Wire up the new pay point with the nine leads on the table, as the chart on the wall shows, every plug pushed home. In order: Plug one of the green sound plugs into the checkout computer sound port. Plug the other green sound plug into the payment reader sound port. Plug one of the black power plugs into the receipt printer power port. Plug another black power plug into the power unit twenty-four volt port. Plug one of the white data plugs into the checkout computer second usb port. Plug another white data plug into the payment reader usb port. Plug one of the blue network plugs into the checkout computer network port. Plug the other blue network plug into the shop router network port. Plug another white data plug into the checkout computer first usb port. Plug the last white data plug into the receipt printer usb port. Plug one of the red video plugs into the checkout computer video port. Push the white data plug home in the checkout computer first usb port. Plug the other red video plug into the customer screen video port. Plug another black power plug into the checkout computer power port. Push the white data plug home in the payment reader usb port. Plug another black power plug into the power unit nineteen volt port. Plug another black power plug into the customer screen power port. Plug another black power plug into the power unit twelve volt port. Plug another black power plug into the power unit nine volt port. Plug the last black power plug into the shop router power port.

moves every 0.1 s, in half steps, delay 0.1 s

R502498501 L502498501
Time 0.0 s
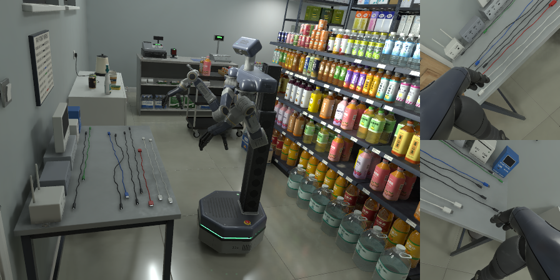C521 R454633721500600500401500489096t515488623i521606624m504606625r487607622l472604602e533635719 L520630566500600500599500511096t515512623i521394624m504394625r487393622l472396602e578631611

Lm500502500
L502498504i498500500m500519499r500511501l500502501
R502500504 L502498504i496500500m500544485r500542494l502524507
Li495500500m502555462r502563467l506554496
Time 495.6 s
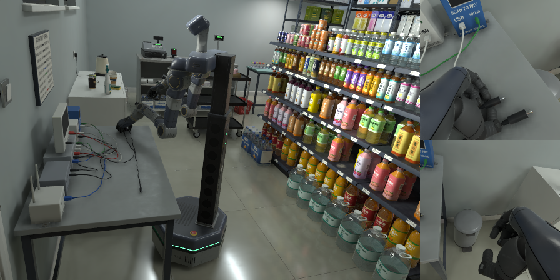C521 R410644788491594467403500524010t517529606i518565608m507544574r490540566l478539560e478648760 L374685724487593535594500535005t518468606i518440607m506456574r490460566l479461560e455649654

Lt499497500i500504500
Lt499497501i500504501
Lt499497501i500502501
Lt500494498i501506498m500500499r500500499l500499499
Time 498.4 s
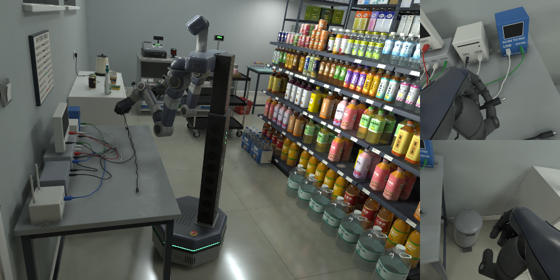C521 R410644788492594467403500524010t517529606i517565608m507544574r490540566l478539560e478648760 L376647700480593531581497559000t518464606i519444608m506455563r490456556l478458551e451648655

L510492401502478497500
L512498398501478498500t501484491i503515490
L510500397501478498500t501487493i503513492m500499499
L509500398501478498500t501491496i502509495l500500499
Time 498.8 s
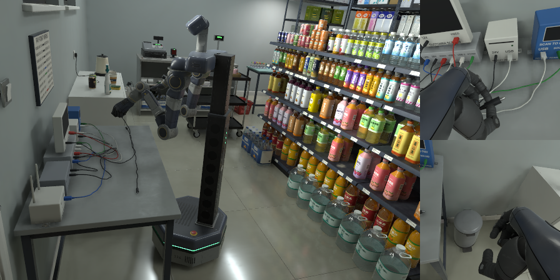C521 R410644788492594467403500524010t517529606i518565608m507544574r490540566l478539560e478648760 L378646678477593530570494572000t518464606i519444608m506455563r490456556l478458551e459650651

L509500398501478498500t501490495
L509500398501478498500
L511500399500478497500i501510494m500500501l501500500
L511500399500478497500t501491495i500509494
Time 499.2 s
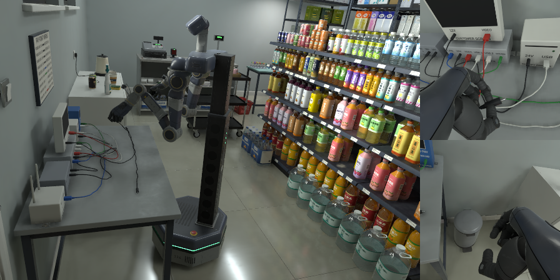C521 R410644788492594467403500524010t517529606i517565608m507544574r490540566l478539560e478648760 L380646656474593527557493582000t518465606i521444608m506454562r490456556l478458550e465650650

L509498398501478498500
L509498398500476500500i500509495
L511500399501476498500
L511500399501478498500
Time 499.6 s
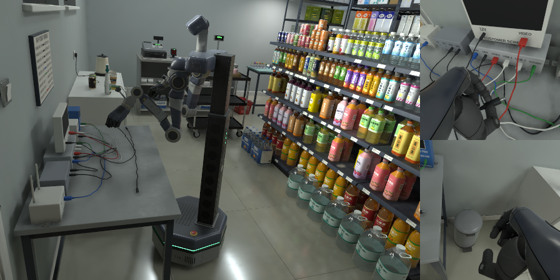C521 R410644788491594467403500524010t517529606i518565608m507544574r490540566l478539560e478648760 L381646633471593523542491591000t518465606i519444608m506454563r490456556l478458550e465650650

L508498400501478498500
L508498400501476498500
L511500399501476498500e470496483
L511500399501478498500t501489494i502510494
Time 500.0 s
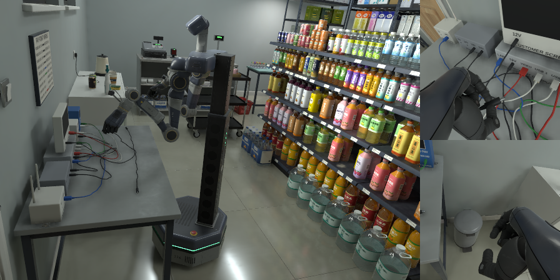C521 R410644788492594467403500524010t517529606i518565608m507544574r490540566l478539560e478648760 L383646611468593519525489596000t518465606i519444608m506454563r490456556l478458550e459650648

L511498399501478498500t501491495i502509495
L508498400500478500500t501489494i502510494
L509498398498478499500t502487493i503512493
L511498399500478497500t502485491i503514491
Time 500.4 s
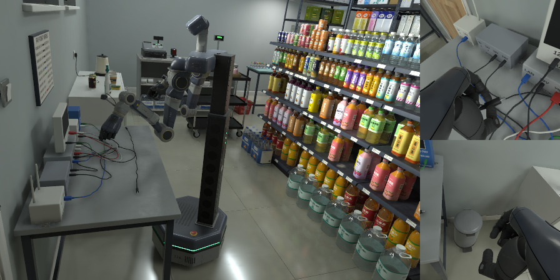C521 R410644788491594467403500524010t517529606i518565608m507544574r490540566l478539560e478648760 L384646588467593515509488599000t518465606i519444608m506454563r490456556l478458550e450648643

L511498399501476498500t502483490i504515490
L510500401501476498500t502481489i504517488
L509512408501478498500t502481488i504518487
L510526414500478500500
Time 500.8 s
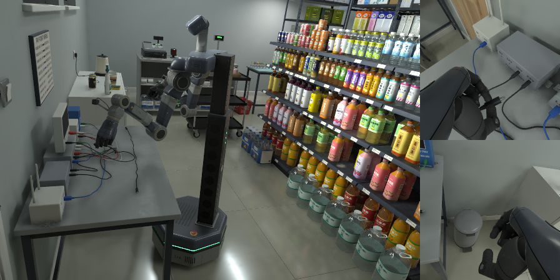C521 R410644788492594467403500524010t517529606i518565608m507544574r490540566l478539560e478648760 L386647567466593511492486599000t519464606i519444608m506454563r490456556l478458550e441644636

L509546423500478500500
L507564431501478498500
L503574441500478497500
L501576447500476497500
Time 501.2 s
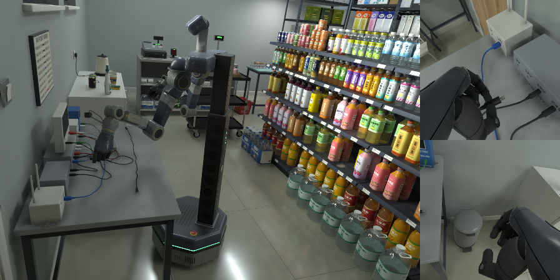C521 R410644788492594467403500524010t517529606i518565608m507544574r490540566l478539560e478648760 L387660551466594507476485596000t519464606i519444608m506454563r490456556l478458550e439642632

L494572461500476500500
L486564475500478500500
L488540489498486499500
hold
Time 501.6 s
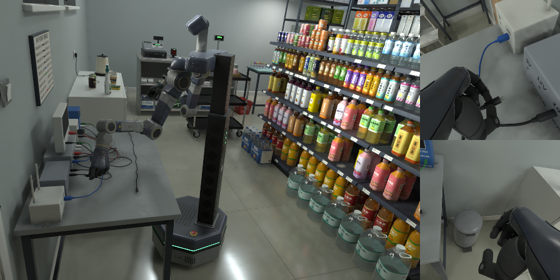C521 R410644788492594467403500524010t517529606i518565608m507544574r490540566l478539560e478648760 L385674544466594502462484591000t519464606i519444608m506454563r490456556l478458550e437640630

Lt502482489i504517488
L503498502t501487493i503513492m500500499
Lt501491496i502509495r499500499
hold
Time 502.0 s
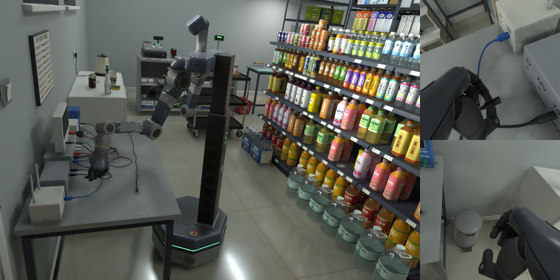C521 R410644788492594467403500524010t517529606i518565608m507544574r490540566l478539560e478648760 L385674544466594501462485591000t519464606i519444608m506454562r490456555l478458550e437640630

hold
L502498504t500491495
hold
hold
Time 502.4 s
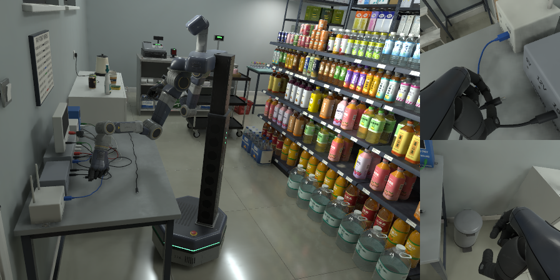C521 R410644788492594467403500524010t517529606i518565608m507544574r490540566l478539560e478648760 L385674544466594501462485591000t518464606i520444608m506454562r489457555l478458550e437641631

hold
L480504490501504498500
L457508481504508498500
L452506481503508500500t501490495i501510494m500500501r500500501
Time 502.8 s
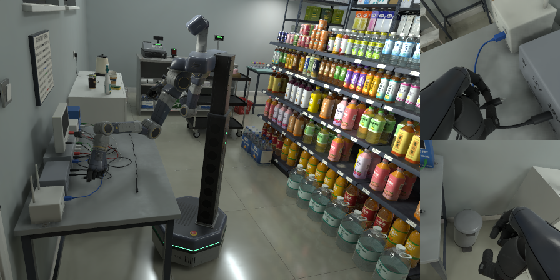C521 R410644788491594467403500524010t517529606i518565608m507544574r490540566l478539560e478648760 L380675542467594504464484592000t518464606i520444608m506454562r489457555l478458550e434638628

L459504485501504498500t501488493i501512492
L468500489500502500500t502486492i502513491
L479498492t501490495i500510494r500500499
L491498496t501491495i499509494
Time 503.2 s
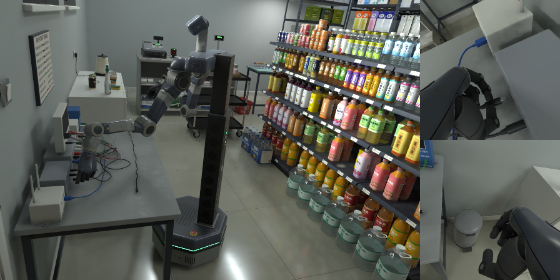C521 R410644788492594467403500524010t517529606i518565608m507544574r490540566l478539560e478648760 L373676540468595505466483593000t518464606i518444608m506454563r490457556l478458550e429633623

Li502508495
hold
hold
L500496503499506502500
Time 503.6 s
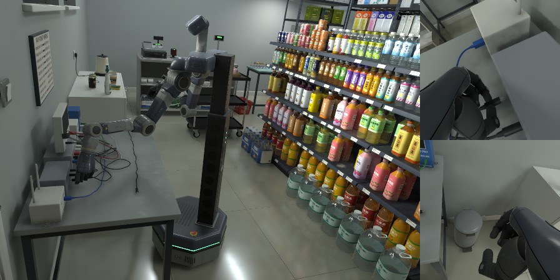C521 R410644788492594467403500524010t517529606i518565608m507544574r490540566l478539560e478648760 L372676539468595505466483593000t518464606i519444608m506454563r490457555l478458550e429633623

L498496503499510502500
L497496500
L497498500
L496498499
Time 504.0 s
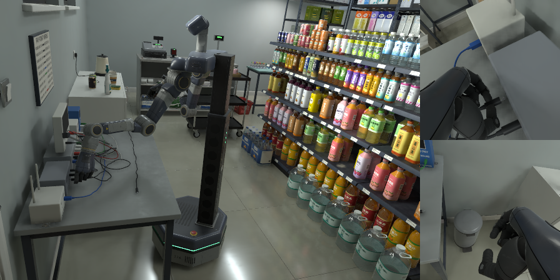C521 R410644788492594467403500524010t517529606i518565608m507544574r490540566l478539560e478648760 L371676539468594506470484594000t518464606i519444608m506454563r490457555l478458550e429633623

L496498499
L496496499
L496498499
L493498500t502490495i502510494
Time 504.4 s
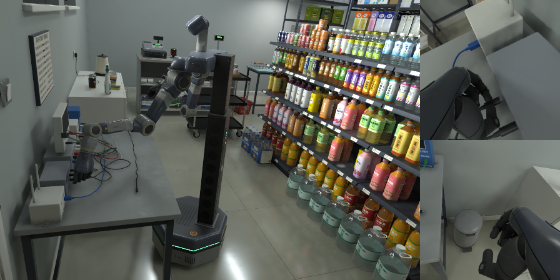C521 R410644788491594467403500524010t517529606i518565608m507544574r490540566l478539560e478648760 L370676539468594506470483594000t518464606i519444608m506454563r490457555l478458550e428632622

L491496499t502488494i502512493r500500501
Lt502486492i502514491
Lt502485491i502516490
Lt503483490i502518488
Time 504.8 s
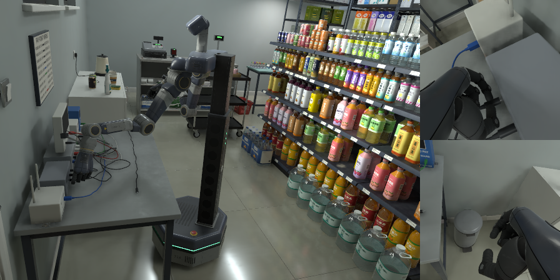C521 R410643788492594467403500524010t517529606i518565608m507544574r490540566l478539560e478648760 L370676539467594506470483594000t517464606i520444608m506454563r490457556l478458550e428632622

Lt504481488i503519486
Li504518487
hold
L496496499t505474481i506524480l500500501
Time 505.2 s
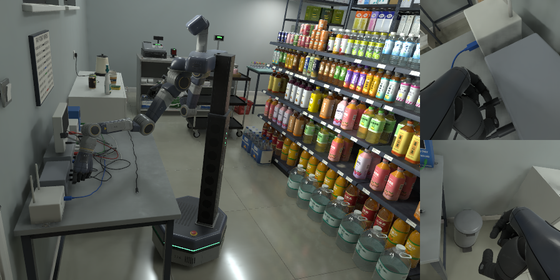C521 R410644788491594467403500524010t517529606i518565608m507544574r490540566l478539560e478648760 L370676539468594506470483594000t517464606i519444608m506454563r490457556l478458550e428632622

L491496499t506473480i507525478
L488494499t506472479i507526477
L487494498
L484494496r500500499
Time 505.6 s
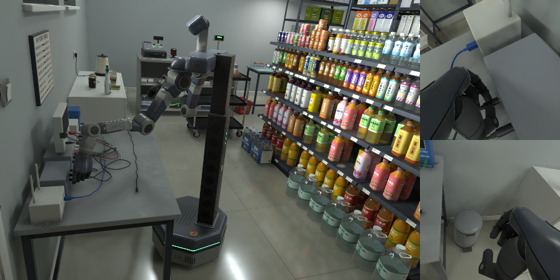C521 R410644788491594467403500524010t517529606i518565608m507544574r490540566l478539560e478648760 L369676539468594506470483594000t517463606i518443608m506454563r490457556l478458551e427631622

L481494496i507527477
L481494496
L479494495t505473479
L481494496
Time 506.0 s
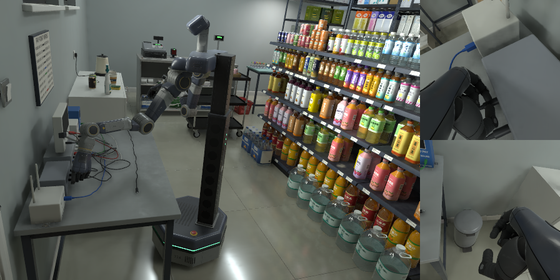C521 R410644788491594467403500524010t517529606i518565608m507544574r490540566l478539560e478648760 L368676538468595507470483594000t517463606i518443608m506454563r490457556l478458551e426630621

hold
L485494497
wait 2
L491494499
L502496501
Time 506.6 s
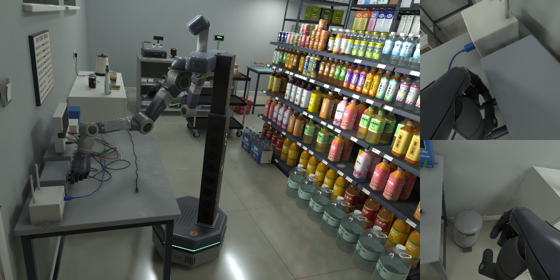C521 R410644788491594467403500524010t517529606i518565608m507544574r490540566l478539560e478648760 L368676538468594506470483594000t516463606i518443608m506454563r490457556l478458551e426630621

L506496502
L508496503
L508496503
hold
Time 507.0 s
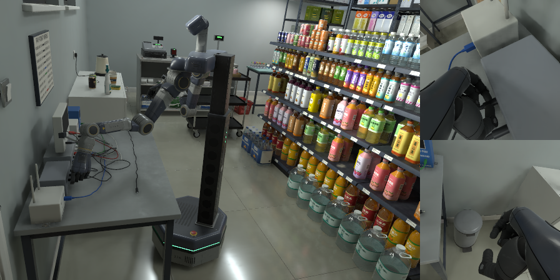C521 R410644788492594467403500525010t517529606i518565608m507544574r490540566l478539560e478648760 L368676538467594506470484594000t517463606i518443609m506454563r490457556l478458551e427631622

hold
L505496504
L500496503
L496496499t503478485i505522484
L496496499t501492496i502509496
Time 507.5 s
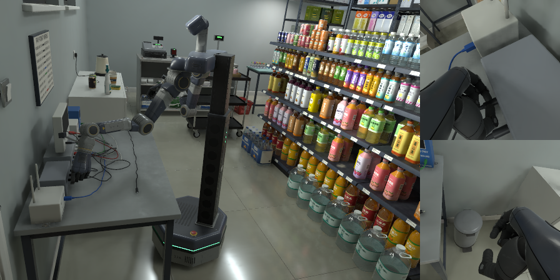C521 R410644788491594467403500524010t517529606i518565608m507544574r490540566l478539560e478648760 L368676538468594506470483594000t517463606i518443609m506454563r490457556l478458551e427631621

L496496499t500501500i500499500
Lt500502500i499498500
Lt500503500i499497500
Lt501504500i500496500
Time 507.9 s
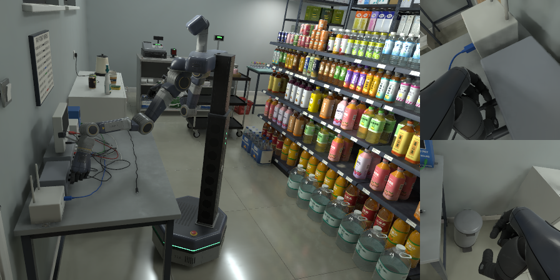C521 R410644788492594467403500524010t517529606i518565608m507544574r490540566l478539560e478648760 L367675538467594506470484594002t517465606i518441609m506454563r490457556l478458551e427630621

Lt501507500i500493499m500501505r500502504l501502503
Lt500505500i499494499m500502507r500501503l500501503
Lt500502500i499497499m500502507r500502507l500501504
Lm500500506r500500504
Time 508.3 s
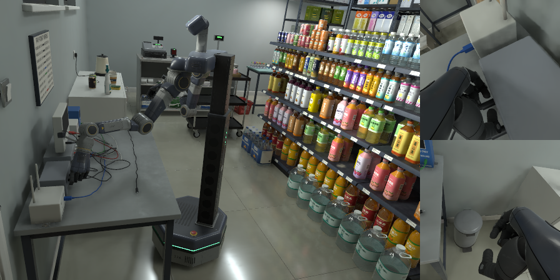C521 R410644788492594467403500524010t517529606i518565608m507544574r490540566l478539560e478648760 L367675538467594506470484594010t517471606i517434608m506457569r490459560l478459554e427630621

L504494501i500501500m500500504r500500504l501502504
L509482504m500500503r500500502
L517468507r500500502l501501503
L530464509m500500501r500500502
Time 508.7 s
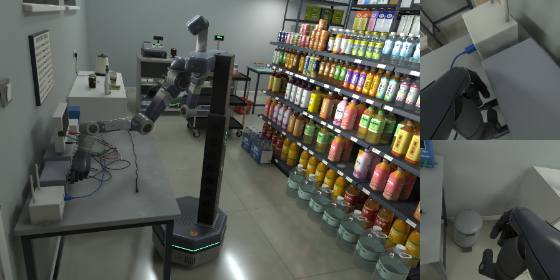C521 R410644788492594467403500524010t517529606i518565608m507544574r490540566l478539560e478648760 L369672539467594506470484594009t517471606i517435608m506457573r490459564l479461558e427631622

L539468514r500500501
L527482510r500501501
hold
L503498500
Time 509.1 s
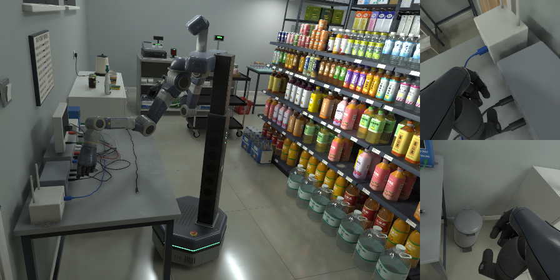C521 R410644788492594467403500524010t517529606i518565608m507544574r490540566l478539560e478648760 L374668541467594506470484594009t517470606i517435608m506457574r490460566l479461559e429634624

hold
L505494504t500502500i500499500
L519478514500502500500
L532460528500506500500t500501500
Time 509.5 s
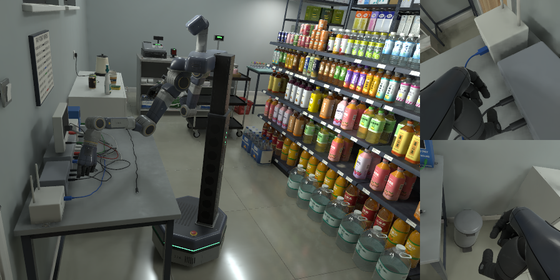C521 R410644788492594467403500524010t517529606i517565608m507544574r490540566l478539560e478648760 L375666542468594506471484594011t517472606i517434608m506457574r490460566l479461559e430635625

L526444546499512502500e522520518
L516434561499516502500
L507430569499518502500
L504434577499520502500
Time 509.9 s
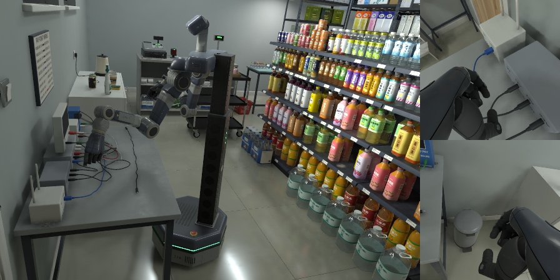C521 R410644788492594467403500524010t517529606i518565608m507544574r490540566l478539560e478648760 L379653553467594508481485597011t517472606i517434608m506457574r490460566l479461559e434639629

L502454586499520502500
L501472594500520503500
L501488602500522503500
L501496604499522502500
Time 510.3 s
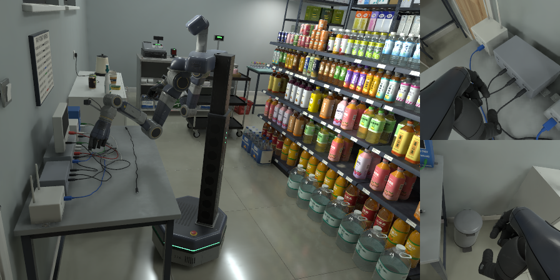C521 R410644788492594467403500524010t517529606i517565608m507544574r490540566l478539560e478648760 L379646573467594512496486599011t517472606i517434608m506457574r490460566l479461559e439643637

L501498604499520502500
L501500604499520502500
L501500604499520502500
L501500604499520502500
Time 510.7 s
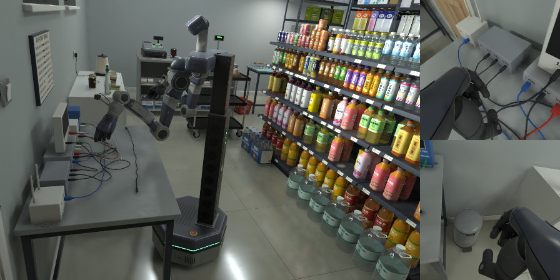C521 R410644788492594467403500524010t517529606i518565608m507544574r490540566l478539560e478648760 L379646596468593515511488599011t517472606i517434608m506457574r490460566l479461559e449648645

L501498604499520502500
L501500604502522501500
L501500604502522501500
L501500604499520502500
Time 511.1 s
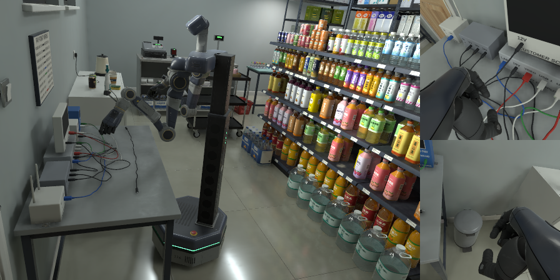C521 R410644788492594467403500524010t517529606i518565608m507544574r490540566l478539560e478648760 L379646620469593519526489596011t517472606i517434608m506457574r490460566l479461559e457649649

L502498603499520502500
L501498602499520502500
L501500602499520502500
L502500603499522502500
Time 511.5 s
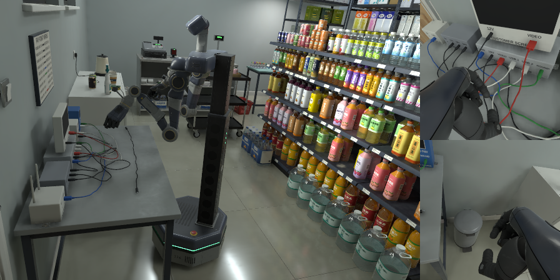C521 R410644788492594467403500524010t517529606i518565608m507544574r490540566l478539560e478648760 L380646642471593522540491591011t517472606i517434608m506457574r490460566l479461559e462650650

L502498603499522502500
L501498602500520503500
L501500602500520503500
L501500602499520502500
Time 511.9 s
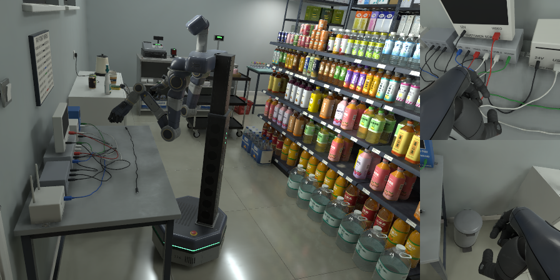C521 R410644788492594467403500524010t517529606i518565608m507544574r490540566l478539560e478648760 L380646665473593525554493584011t517472606i517434608m506457574r490460566l479461559e461650651

L501498602499520502500
L501498602499520502500
L502500603499520502500
L501500602499520502500e460490518
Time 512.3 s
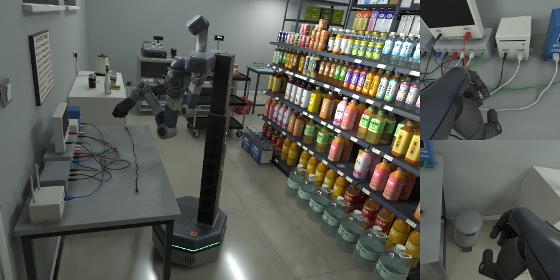C521 R410644788492594467403500524010t517529606i518565608m507544574r490540566l478539560e478648760 L380646688476593527566495575011t517472606i517434608m506457574r490460566l479461559e454649655

L500504599499520502500e462490519
L501514592499520502500
L502538580500520503500
L501560567500520503500
